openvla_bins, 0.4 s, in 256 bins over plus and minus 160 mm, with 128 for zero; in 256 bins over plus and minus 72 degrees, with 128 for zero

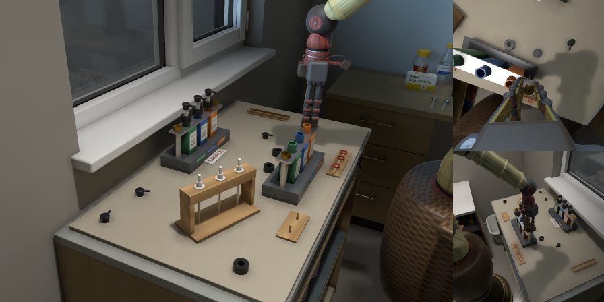R 240 -96 1267, -4 88 47, 2 -47 88, 24. Base. Camera 655, 3 -88 -47

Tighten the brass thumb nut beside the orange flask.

128 127 129 127 147 138 27 128 128 128
